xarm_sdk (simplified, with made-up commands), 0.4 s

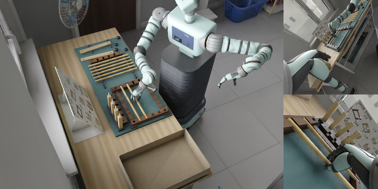R 606 20 43, -1 -3 -100, 93 -35 0, 11, tips 12 29 105, 19 53 107, 3 52 108. L 299 464 281, 0 0 -100, -76 64 0, 81, tips 13 10 103, 18 -89 104, 3 -90 105. Base. Camera 1461 820 1489, -48 -43 -76, -67 74 1
right.set_servo_cartesian([606.3, 20.4, 42.6, 179.9, 1.5, 69.2])
right.set_gripper_position(114)
right.move_thumb(12.1, 28.6, 105.4)
right.move_index(19.2, 52.5, 107.0)
right.move_middle(2.8, 51.6, 107.9)
left.set_servo_cartesian([298.6, 463.7, 280.7, -179.8, -0.1, -130.1])
left.set_gripper_position(850)
left.move_thumb(12.7, 10.3, 103.3)
left.move_index(17.8, -89.0, 104.3)
left.move_middle(3.4, -89.5, 105.3)
base.move(0.0, 0.0, 0.0)

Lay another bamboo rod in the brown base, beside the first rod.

right.set_servo_cartesian([605.0, 16.7, 59.2, 180.0, 1.6, 70.2])
right.set_gripper_position(179)
right.move_thumb(12.3, 26.2, 105.6)
right.move_index(19.2, 56.1, 107.2)
right.move_middle(2.8, 55.1, 108.1)
left.set_servo_cartesian([298.6, 463.5, 280.8, -179.8, 0.0, -130.1])
